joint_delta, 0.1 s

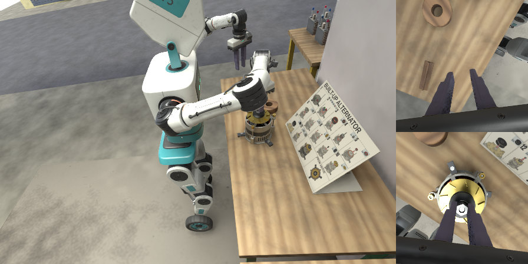R joints 114 13 -104 96 -67 80 47, 414 -7 189, 0 0 -100, 50 -86 0, 21. L joints 105 68 -79 120 -73 108 0, 358 300 248, 0 0 -100, -82 -58 0, 33. Torso joints 396. Base. Camera 257 -817 887, -14 69 -71, 99 3 -16

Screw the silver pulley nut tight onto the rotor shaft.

R522495471505519474765479 L500499500499500500500500 B500500500
